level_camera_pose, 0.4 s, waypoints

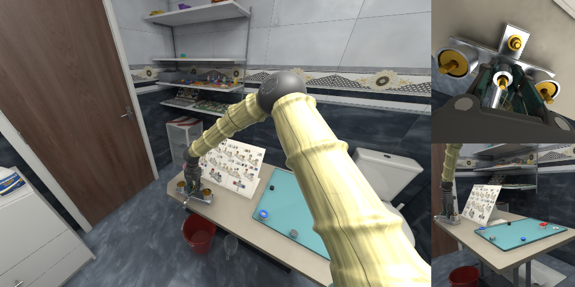R -125 643 576, -3 100 -5, 95 1 -32, 31. Base. Camera 702, 0 51 86, 100 0 0
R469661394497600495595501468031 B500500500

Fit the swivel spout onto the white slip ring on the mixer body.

R469661394497600495595501468048
